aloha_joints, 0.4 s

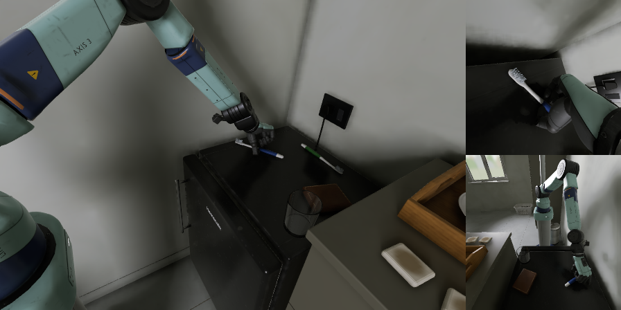R joints -28 65 -14 75 -32 1 21, 703 205 -3, 18 -29 -94, 86 51 0, 12, tips 17 27 106, 18 65 106, 6 43 74, -10 40 66, -22 39 60. Camera 209 -358 512, 45 67 -59, 85 -52 6
[-0.492, 1.142, -0.250, 1.310, -0.559, 0.012, 0.369, 0.13, 0.017, 0.027, 0.106, 0.018, 0.065, 0.106, 0.006, 0.043, 0.074, -0.010, 0.040, 0.066, -0.022, 0.039, 0.060]

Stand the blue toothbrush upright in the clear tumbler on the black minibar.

[-0.490, 1.138, -0.246, 1.313, -0.560, 0.015, 0.366, 0.13, 0.017, 0.030, 0.106, 0.017, 0.065, 0.108, 0.006, 0.043, 0.075, -0.010, 0.040, 0.067, -0.021, 0.039, 0.060]
